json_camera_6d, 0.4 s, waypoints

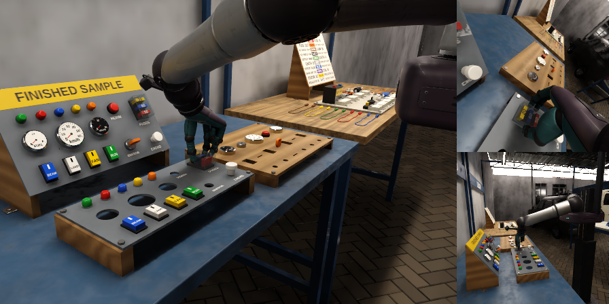R -66 6 852, -5 94 33, 57 -25 79, 36, tips 15 21 124, 24 73 125, 6 73 125, -10 43 56, -22 42 51. Base. Camera 335, 4 -94 -33
{"arm": {"position": [-0.066, 0.006, 0.852], "rotation": [-0.821, -0.224, 0.525, 0.569, -0.246, 0.785], "gripper": 0.036, "thumb": [0.015, 0.021, 0.124], "index": [0.024, 0.073, 0.125], "middle": [0.006, 0.073, 0.125], "ring": [-0.010, 0.043, 0.056], "little": [-0.022, 0.042, 0.051]}, "base": [0.000, 0.000, 0.000]}

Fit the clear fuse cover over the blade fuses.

{"arm": {"position": [-0.065, 0.018, 0.855], "rotation": [-0.821, -0.223, 0.525, 0.569, -0.242, 0.786], "gripper": 0.021, "thumb": [0.019, 0.059, 0.110], "index": [0.022, 0.052, 0.119], "middle": [0.006, 0.053, 0.118], "ring": [-0.010, 0.043, 0.056], "little": [-0.022, 0.042, 0.051]}, "base": [0.000, 0.000, 0.000]}
